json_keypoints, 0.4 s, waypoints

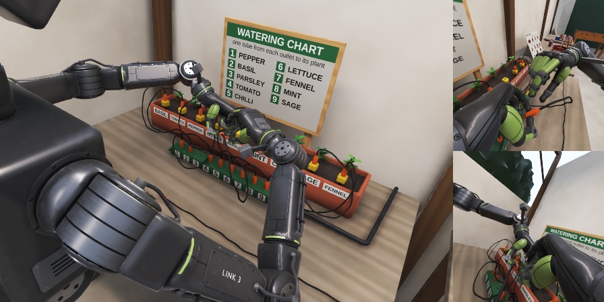R 528 -77 242, 21 74 -64, 42 53 74, 22, tips 15 21 125, 15 73 125, 7 44 75, -10 40 66, -22 39 60. L 535 -50 202, -52 -42 -75, -64 76 2, 5, tips 17 -28 107, 20 -51 108, 6 -45 62, -10 -43 55, -22 -42 51. Base. Camera -101 -469 664, 70 45 -56, 58 -81 8
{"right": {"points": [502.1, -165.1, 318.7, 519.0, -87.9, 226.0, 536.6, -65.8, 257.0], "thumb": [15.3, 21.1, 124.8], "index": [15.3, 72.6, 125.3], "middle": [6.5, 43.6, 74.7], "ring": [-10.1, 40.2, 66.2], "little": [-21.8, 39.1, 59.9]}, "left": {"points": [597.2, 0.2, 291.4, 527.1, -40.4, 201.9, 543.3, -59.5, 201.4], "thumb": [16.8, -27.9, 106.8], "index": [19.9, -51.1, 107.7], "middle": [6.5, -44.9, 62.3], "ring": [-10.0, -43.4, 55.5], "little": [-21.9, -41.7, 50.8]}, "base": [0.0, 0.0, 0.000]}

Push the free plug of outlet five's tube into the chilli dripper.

{"right": {"points": [499.0, -165.0, 320.0, 516.1, -87.9, 227.2, 533.7, -65.8, 258.4], "thumb": [15.4, 20.9, 124.8], "index": [14.8, 72.6, 125.4], "middle": [6.5, 43.6, 74.8], "ring": [-10.2, 40.9, 66.2], "little": [-21.3, 38.4, 59.4]}, "left": {"points": [594.3, 0.6, 293.1, 526.1, -41.9, 203.4, 539.0, -57.2, 203.1], "thumb": [15.7, -30.4, 105.1], "index": [21.1, -41.7, 100.9], "ring": [-10.2, -43.7, 55.2], "little": [-21.5, -41.6, 50.9]}}
